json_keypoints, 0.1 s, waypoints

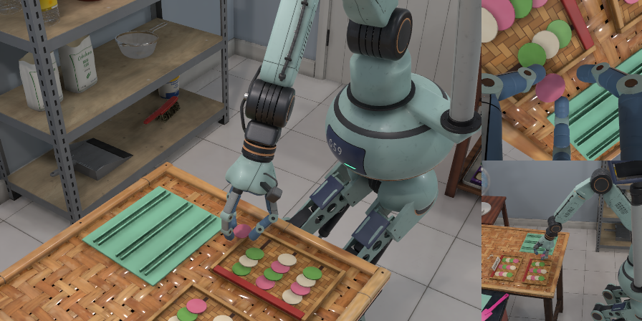R 479 213 76, 34 12 -93, 74 -65 19, 39, tips 0 -28 146, 23 13 146, -24 14 146. Base. Camera 929 944 853, -43 -69 -58, -85 53 0
{"arm": {"points": [438.1, 198.8, 188.1, 457.2, 232.2, 70.7, 500.8, 193.9, 81.7], "thumb": [0.0, -28.4, 146.4], "index": [23.4, 13.3, 146.1], "middle": [-23.6, 13.6, 146.0]}, "base": [0.0, 0.0, 0.000]}

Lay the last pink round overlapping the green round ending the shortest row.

{"arm": {"points": [410.4, 220.8, 176.1, 429.5, 254.6, 58.9, 472.8, 216.6, 69.6], "thumb": [0.0, -27.9, 146.0], "index": [23.8, 14.0, 146.0], "middle": [-23.8, 12.6, 146.2]}, "base": [0.1, -0.5, 0.000]}
